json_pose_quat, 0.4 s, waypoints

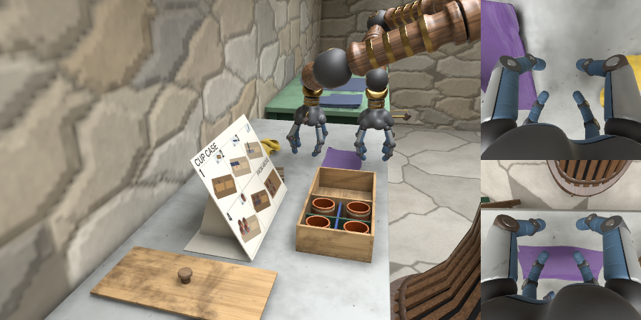R 364 -182 54, -6 -1 -100, 70 71 -5, 87, tips 0 -53 179, 54 0 179, 0 54 179, -54 0 179. L 623 -175 54, 7 1 -100, 71 71 5, 87, tips 0 53 179, 53 0 179, 0 -53 178, -53 0 179. Base. Camera 394 1338 624, 30 -88 -38, -95 -31 -3
{"right": {"position": [0.364, -0.182, 0.054], "rotation": [0.026, -0.379, -0.925, 0.014], "gripper": 0.087, "thumb": [0.000, -0.053, 0.179], "index": [0.054, 0.000, 0.179], "middle": [0.000, 0.054, 0.179], "ring": [-0.054, 0.000, 0.179]}, "left": {"position": [0.623, -0.175, 0.054], "rotation": [0.029, 0.382, 0.923, 0.016], "gripper": 0.087, "thumb": [0.000, 0.053, 0.179], "index": [0.053, 0.000, 0.179], "middle": [0.000, -0.053, 0.178], "ring": [-0.053, 0.000, 0.179]}, "base": [0.000, 0.000, 0.000]}

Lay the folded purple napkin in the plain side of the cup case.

{"right": {"position": [0.410, -0.178, 0.032], "rotation": [0.031, -0.379, -0.925, 0.012], "gripper": 0.088, "index": [0.053, 0.000, 0.179], "ring": [-0.053, 0.000, 0.179]}, "left": {"position": [0.578, -0.177, 0.031], "rotation": [0.035, 0.382, 0.923, 0.015]}}
